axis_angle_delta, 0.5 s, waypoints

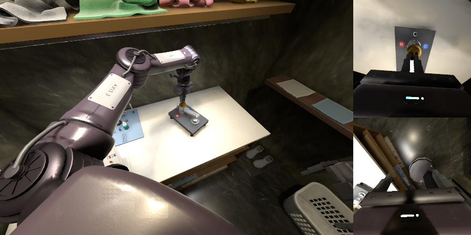R 356 -301 294, 0 0 -100, -87 -50 0, 110. L 644 277 177, 0 0 -100, 95 -32 -1, 9. Base. Camera 124 36 686, 56 31 -77, 48 -88 0

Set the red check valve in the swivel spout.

right position: 0.0 0.0 0.0; rotation: -1.00 -0.04 -0.05 0.1
left position: -0.1 0.2 -0.1; gripper: 0.0
base: 0.0 0.0 0.0
